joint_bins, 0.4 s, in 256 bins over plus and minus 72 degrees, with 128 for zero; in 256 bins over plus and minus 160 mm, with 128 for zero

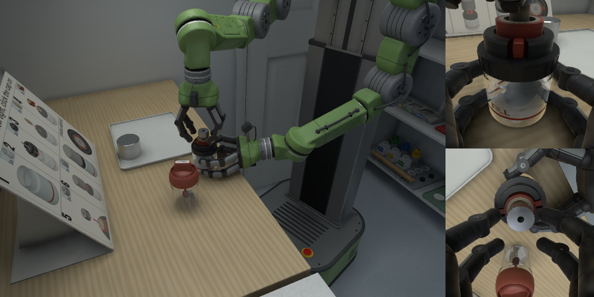R joints -21 1 72 32 131 132 26, 528 -28 118, 0 0 -100, -60 80 0, 37, tips 19 -26 147, 18 27 147, -18 26 147, -18 -26 147. L joints -17 -16 7 84 110 -28 -11, 511 -37 30, 75 -64 -14, -65 -76 0, 57, tips 18 35 145, 18 -39 147, -18 -39 147, -18 35 145. Torso joints 724. Base. Camera 962 533 571, -55 -61 -58, -74 68 -1

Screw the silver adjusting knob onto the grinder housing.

126 121 141 119 132 122 50 74 128 128 128 128 128 128 128 128 128 128 128 128 128 128 128 128 128 128 128 86 128 128 128 128 128 128 128 128 128 128 128 128 128 128 128 128
